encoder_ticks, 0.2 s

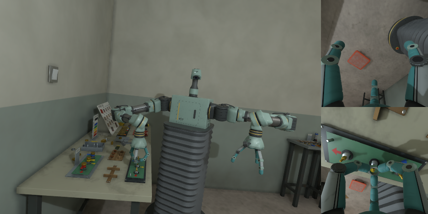R joints 72 39 -81 111 -138 109 18, 455 -155 44, 1 5 -100, -95 -30 -2, 21, tips 0 -19 132, 16 8 131, -16 8 132. L joints 74 90 -69 131 -125 114 -82, 301 423 150, 0 0 -100, 7 -100 0, 142, tips 0 82 147, 71 -41 147, -71 -41 147. Torso joints 342. Base. Camera 1314 357 488, -90 -43 -11, -44 89 11
2867,2487,1125,3307,474,3284,2254,21,0,-19,132,16,8,131,-16,8,132,2892,3075,1258,3542,631,3347,1110,142,0,82,147,71,-41,147,-71,-41,147,342,0,0,2048

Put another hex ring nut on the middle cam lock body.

2845,2484,1119,3296,461,3263,2257,6,0,-16,130,11,5,128,-10,5,128,2893,3074,1258,3541,631,3347,1110,142,0,82,147,71,-41,147,-71,-41,147,342,0,0,2048
